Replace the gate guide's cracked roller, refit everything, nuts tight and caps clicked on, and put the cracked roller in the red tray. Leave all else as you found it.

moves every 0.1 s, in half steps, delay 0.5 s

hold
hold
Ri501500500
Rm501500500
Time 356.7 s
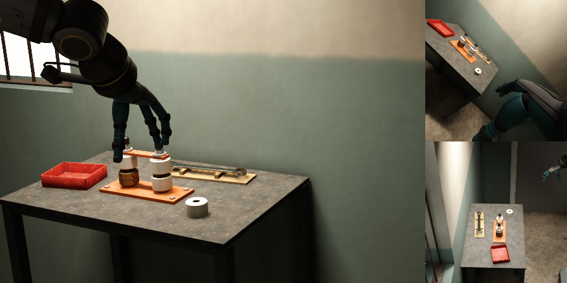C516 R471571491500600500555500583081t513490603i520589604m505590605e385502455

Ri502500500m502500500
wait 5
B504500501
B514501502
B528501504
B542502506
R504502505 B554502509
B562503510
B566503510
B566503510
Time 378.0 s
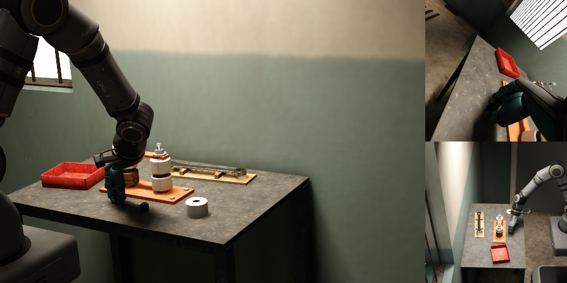C516 R445626582500600500451500587012t513526605i520552605m506550606e431519520

Rt499493500i500503500
Rm500502500
Rm500497501
Rt500502500i500500501
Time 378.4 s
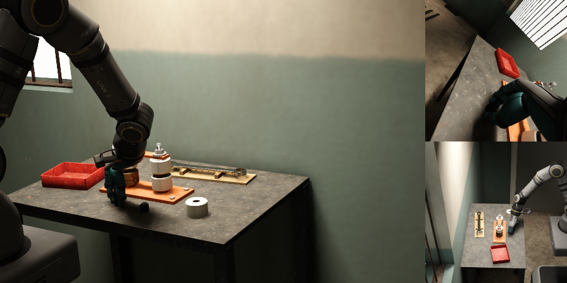C516 R445626582500600500451500587019t513524604i520556605m506554605e431519520

Rt500503500i500499500m500501500
R502498499t501508499i500497499m500499499
R502492499t501509499i500496499m500498499
R503476500
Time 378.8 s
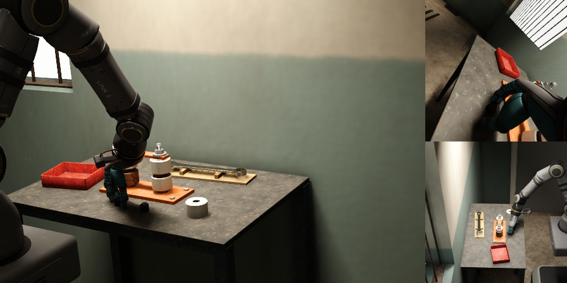C516 R445626582500600500451500587036t512515604i520561605m506565605e431519520

R504456502
R512436506t499496501i500503501m500499501
R521418512
R535404517
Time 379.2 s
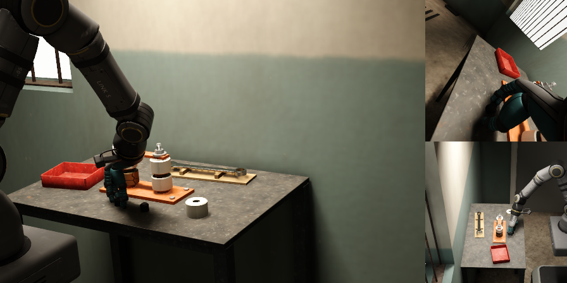C516 R445626582500600500451500587032t513517604i520560605m506564605e431519520

R544394522i500501500
R555396527
R565406532t500499500
R574430537500506500500
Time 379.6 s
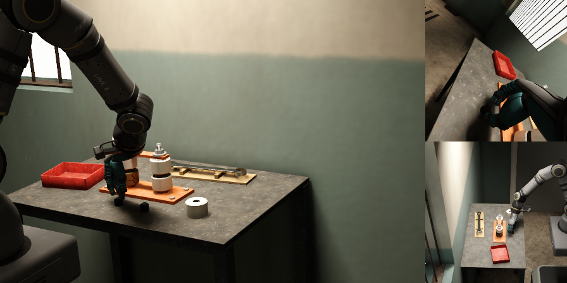C516 R445620582500600500451500587024t513523604i520558605m506561605e427516518

R577456538500516500500
R566478533500540500500
R548492525500566500500
R528498514500592500500
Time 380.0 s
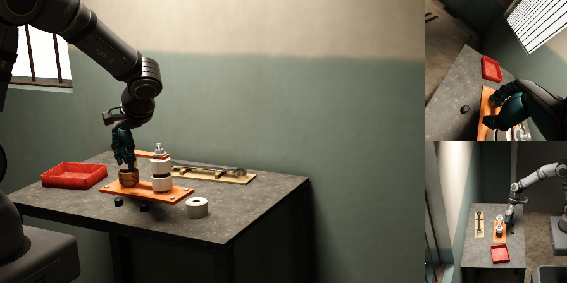C516 R451604585500600500451500587029t513519605i520561606m506561606e422514516

R512498506500608500500
R504498499500610500500
R502498499502602499500
R500500500502594499500
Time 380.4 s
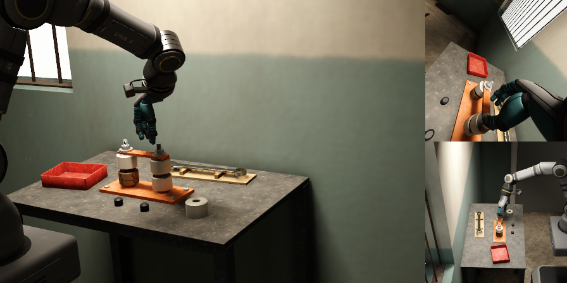C516 R463595591500600500458500591030t513518605i520561605m506561606e426516518

R500500503502588499500
R498498504503584500500e463498510
R500498503503582500500
R501498502500590500500e465504530
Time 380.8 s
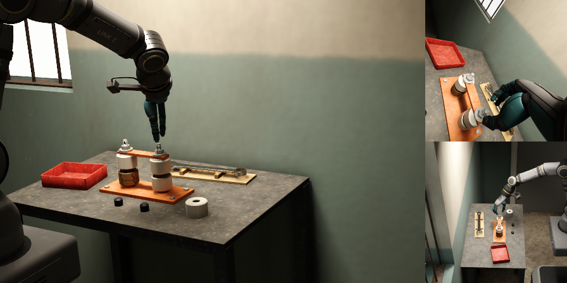C516 R467594593499600499512501599030t513518605i520561605m506561606e418513516

R503498500500604500500
R504498502500614497500
R504496502500620497500
R503498500499622496500
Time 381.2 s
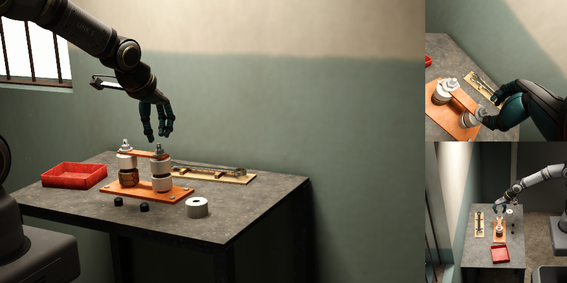C516 R467595592500600499560501580030t513518605i520561605m506561606e411511515

R501498502499622498500
R500500500499622498500
R500500500500620500500
R500502500500620500500
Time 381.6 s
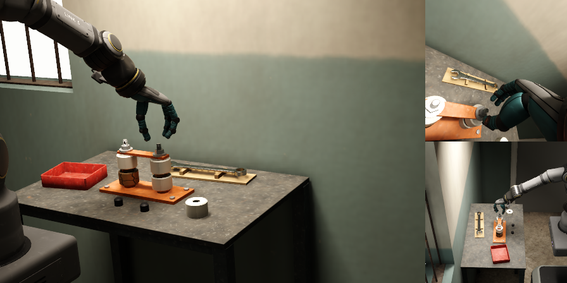C516 R466595593498600500592502538030t513518605i520561605m506561606e406512521

R500502500500620500500
R500502500500618500500
R500502500500616503500
R502506499500602503500
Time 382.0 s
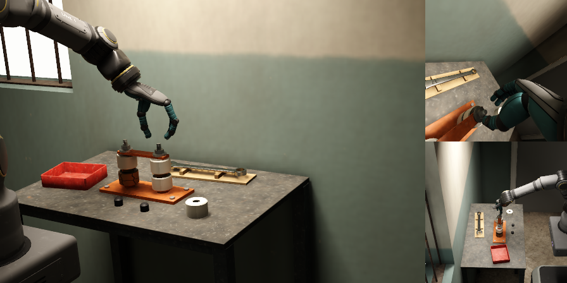C516 R467594593500600500596500470030t513518605i520561605m506561606e403518535

R500512497500582503500
R500520497500554500500
R500526497500528500500
R502530499
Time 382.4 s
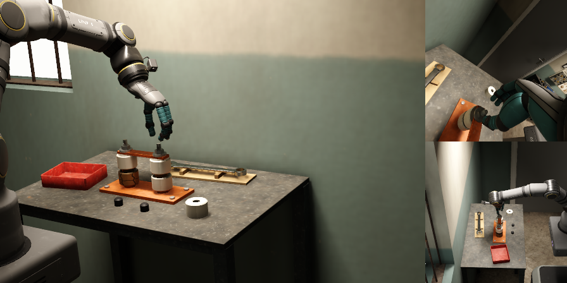C516 R467594593501600500555500417030t513518605i520561605m506561606e407530550

R502530499
R502526499
R500518500500500500500
R500510500
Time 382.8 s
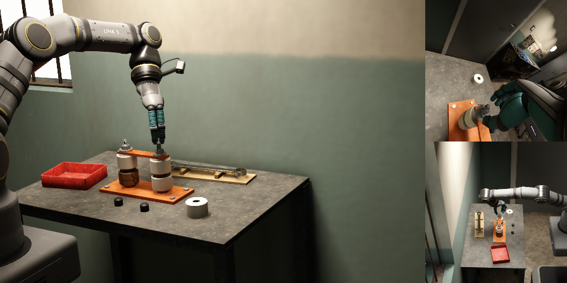C516 R467596593500600500507500400030t513518605i520561605m506561606e415540556

hold
hold
hold
Rt500504500i500496500m500495500
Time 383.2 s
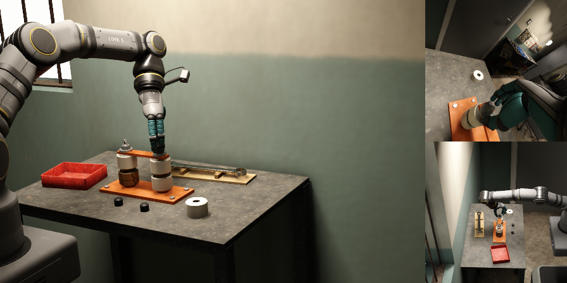C516 R467601593500600500503500400030t513518605i520561605m506561606e416543558

Rt500510500i500490500m500490500
Rt500505500i500495500m500497500
Rt501508498i499496499m500496498
Rt501513496i499495498m499494497
Rt502519493i499492497m499490496
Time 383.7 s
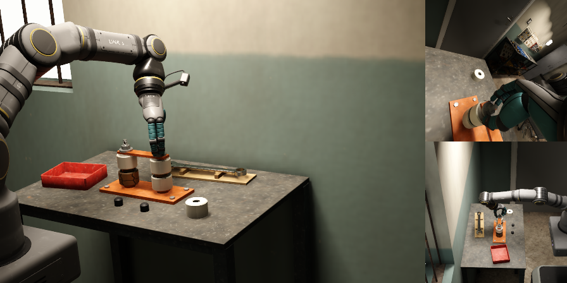C516 R467602593500600500502500400030t513518605i520561605m506561606e416543558

Rm499490496
R502500499500494500500t502518493i499492497m500488495
R502500499500486500500t502517494i499493498
R500500500500472500500t501511496i499496499m500491497
R500500500500458500500
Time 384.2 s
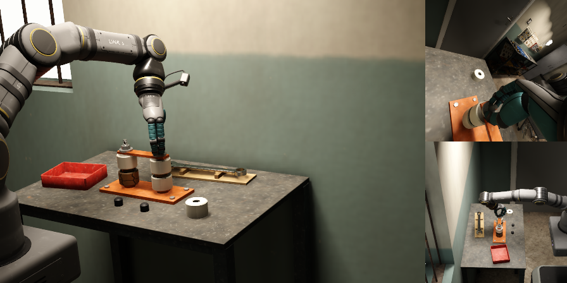C516 R467602593500600500503500400015t513527604i520553605m505556605e416543558

R499498498500442500500t501512496i499496499m499496499
R500498497500424500500t501513496i499495499
R500498497500400500500t500515494i499494498m500495498
R500498497500376500500t499517493i499492497m500494497
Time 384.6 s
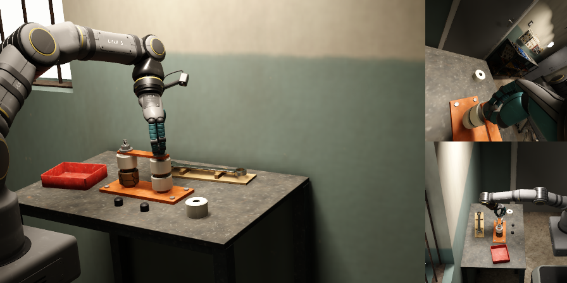C516 R467602593500600500507500400011t513528604i520551604m506552604e416543558

R500498497500362500500
R500498497500356500500t499518493m500493498
R500498497500354500500
R502498499500354500500
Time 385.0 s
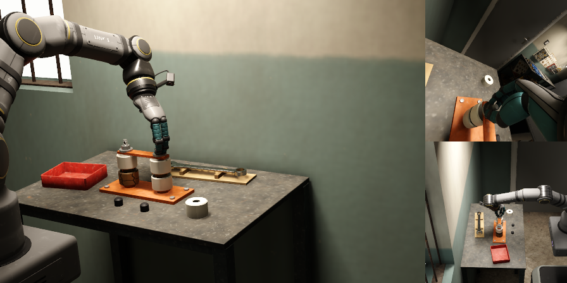C516 R467602593500600500539500408010t515529603i520551605m505552604e410537555

R502500499500354500500
R502500499500362500500
R502500499500382500500
R502500499502404499500
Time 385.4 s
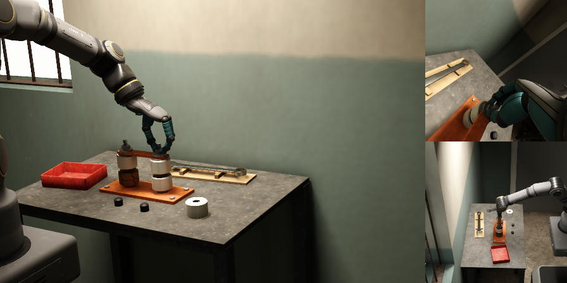C516 R467602593500600500592500460009t515529603i520550604m505551604e403524543

R502500499502420499500t498518493m500493497
R504500499502426499500
R504500499500428500500
R504500499500428500500
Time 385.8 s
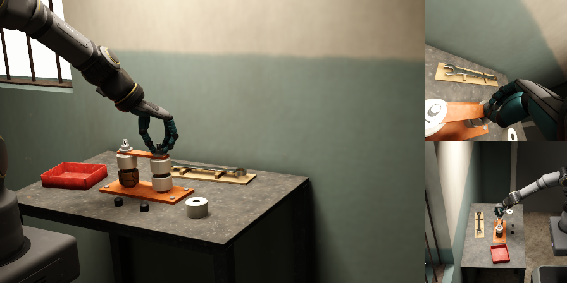C516 R466602593499600499592501539009t515529603i520550604m505551605e405514527

R506500501500428500500
R506500501501422502500
R504500502501400502500
R504500502502378503500
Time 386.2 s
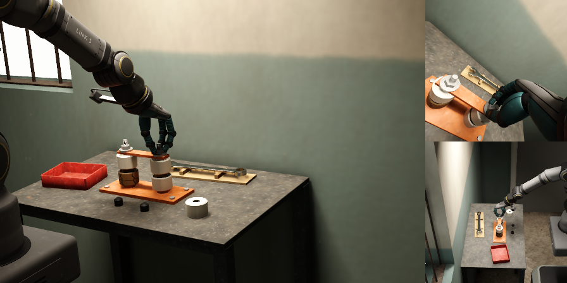C516 R466602593500600499564501576009t514529603i520550604m505552605e411512519

R504500502502362503500
R504500502502356503500
R502500503501356502500
R502500503501356502500
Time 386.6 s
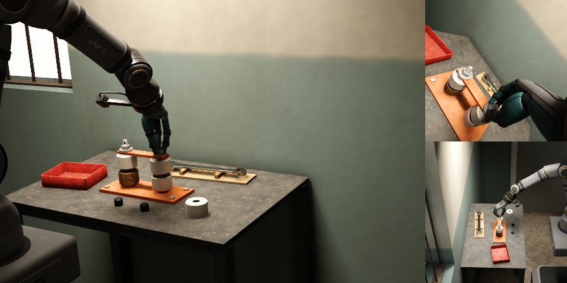C516 R466602592501600498528501596009t514530603i520550604m505552605e419513516

R502500503501356502500t498518493i499494499
R502500503498354501500
R500500503498354501500
R500502503498356501500
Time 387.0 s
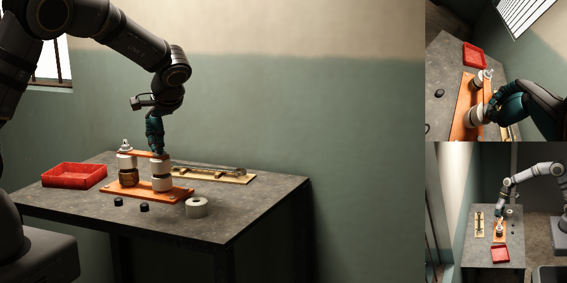C516 R466602592500600499454501589009t514529604i520550604m505552604e433519517

R500502503498356501500
R498502501498370501500
R497500502498410501500
hold
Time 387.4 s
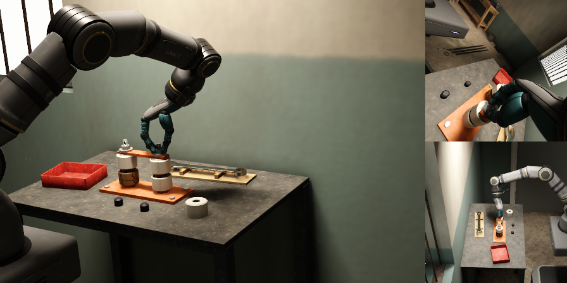C516 R467602592501600500401501517009t514529604i520550605m505552605e448537530

hold
R497502500499496498500
hold
hold
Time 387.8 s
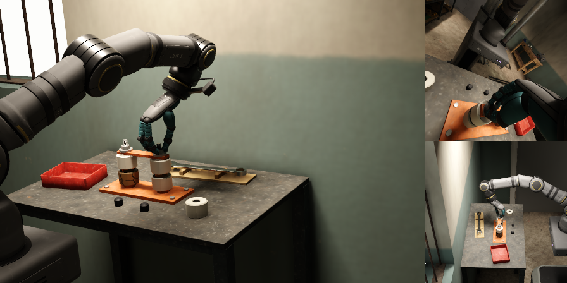C516 R467602593500600500415500447009t513529604i520550605m505552605e446549543

Rt498517493m500493497
Rt499508498i499498499m500497499
Rt500499500i500501500m500501500
hold
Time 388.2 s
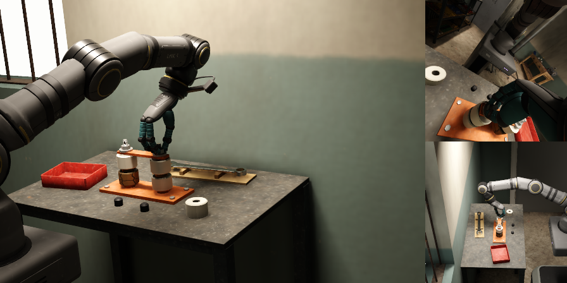C516 R467602593500600500419500441009t513529604i520550605m505552605e446550544

Rt500499500i500502500m500502500
Rt500499500i500502500m500503500
Rt499497500i500504500m500504500
Rt499494500i500508501m500504501
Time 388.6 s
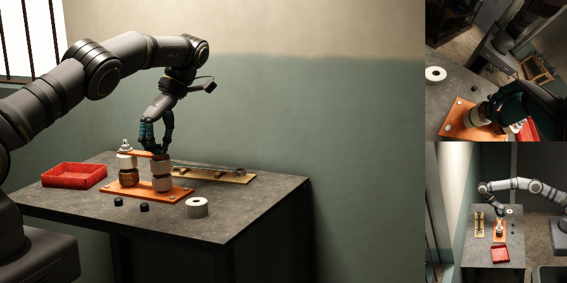C516 R467602593500600500419500441010t513528604i520550605m506552604e445550544

Rt499494500i500509501
Rt499496500i500505500m500502500
Ri500501500m500501500
Rm500501500
R503498500
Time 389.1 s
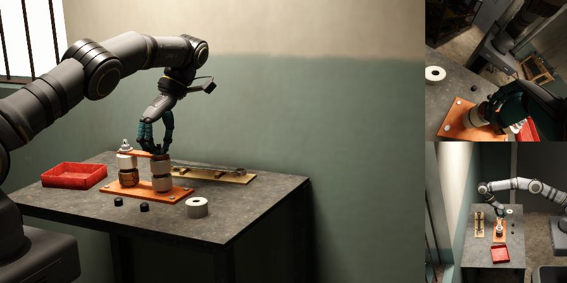C516 R467602593500600500419500441016t514525604i520552605m505555605e445550544

R503500500500532500500
R503500500500574500500
R502500499501614502500
R500498497501634502500
R499498498501640502500
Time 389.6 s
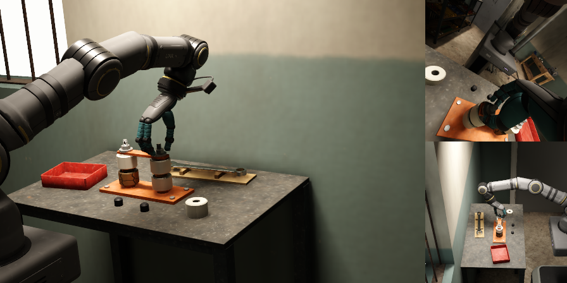C516 R467602593500600500419500441026t513520604i520559605m506558605e445550544

R500498500501642502500
R500498500501642502500
R502498499501644502500
R500498497500644500500
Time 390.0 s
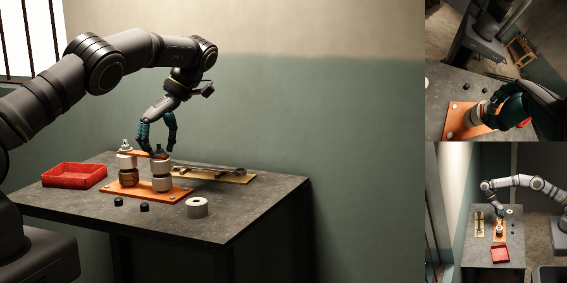C516 R467603593501600500403500478026t513519604i520559605m506558605e448547540

R500498497500642500500
R502500499502640499500
R502500499502640499500
R502500499502626499500
